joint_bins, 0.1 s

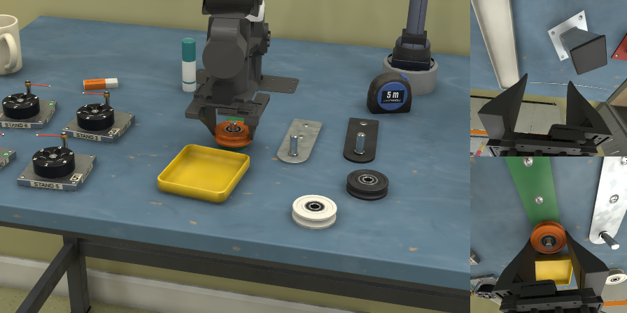R joints 7 8 119 52 91 7, 309 -265 24, 3 -1 -100, -1 100 -1, 59. L joints 1 20 81 75 90 -2, 396 295 115, 6 0 -100, 6 100 1, 75. Camera 1391 -26 594, -85 -19 -49, -22 97 2

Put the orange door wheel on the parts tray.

128 128 124 133 128 128 166 128 128 128 128 128 128 255
